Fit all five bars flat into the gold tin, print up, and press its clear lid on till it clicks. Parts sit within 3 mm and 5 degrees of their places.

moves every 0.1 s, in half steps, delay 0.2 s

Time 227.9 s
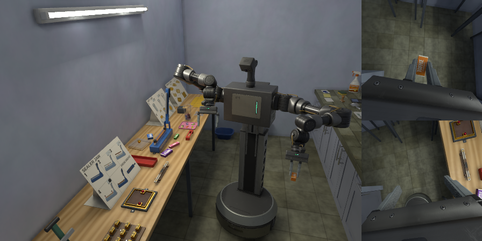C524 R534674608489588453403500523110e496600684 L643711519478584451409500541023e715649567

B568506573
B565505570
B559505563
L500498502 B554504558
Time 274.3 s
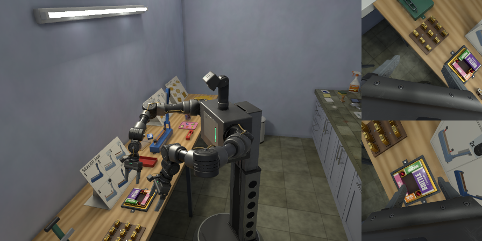C524 R410734562485592463416508554080e438649643 L452715490454588484468500595109e517635455

R504492610511538486500
R503492612510540488500
R503494612510540489497e507482566
R501494612512540490500
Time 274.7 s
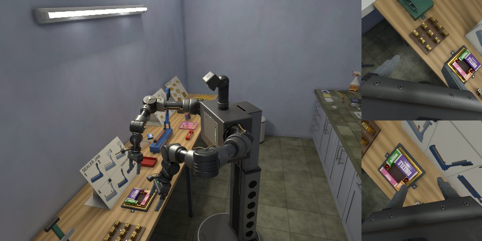C524 R410732584485595473434511574077e437646658 L452715490454588484468500595109e517635455

R501494612512540492500
R503496612512540492500
R503498614509540493500
R501498612509540493500
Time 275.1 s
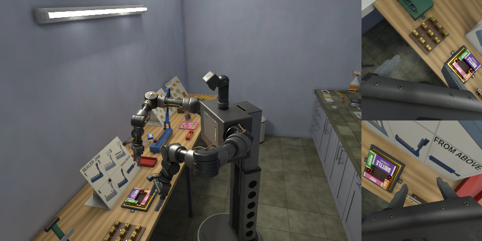C524 R411731606486598483458509590074e439643672 L452715490454588484468500595109e517635455

R501498612511540496497
R502498610511540498500e521490554
R504498610512540498500
R502498610510540500500
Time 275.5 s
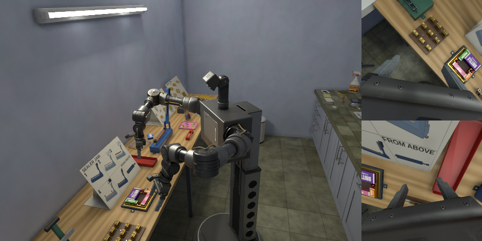C524 R411730628486599493484505599074e443642686 L452715490454588484468500595109e517635455

R503500612510540500500e526484549
R503502612510540502500e528484549
R502502610512540502500e528492549
R503504612512540504500e528506549
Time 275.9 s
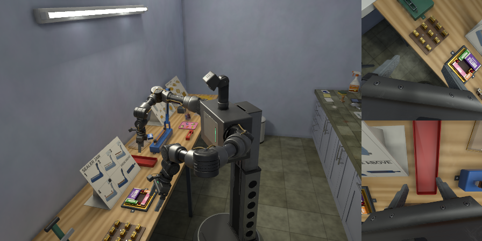C524 R412730651487599504513498599071e448640697 L452715490454588484468500595109e517635455

R502504610512540504500
R501504612511540506500
R501504612511540508500
R504506610511538508500
